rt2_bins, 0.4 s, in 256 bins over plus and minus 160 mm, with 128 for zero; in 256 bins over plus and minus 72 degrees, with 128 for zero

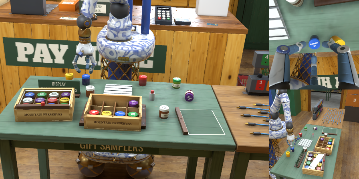R 335 -154 86, -1 1 -100, -57 -82 0, 52, tips 0 -34 147, 29 17 147, -29 17 146. Base. Camera 1962 109 760, -90 0 -43, -2 100 4

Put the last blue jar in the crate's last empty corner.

0 128 128 106 127 128 128 168 128 130 128 127 127 128 129 128 128 128 128 128
